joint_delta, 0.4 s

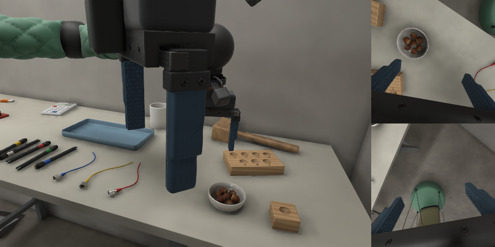R joints 88 54 -69 126 -80 106 -107, 604 -218 293, 0 0 -100, 0 -100 0, 110. L joints 88 27 -88 95 88 -92 -51, 801 5 151, 0 0 -100, -87 49 0, 110. Torso joints 666. Camera 540 -405 387, 43 83 -36, 90 -44 4

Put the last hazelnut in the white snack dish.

done
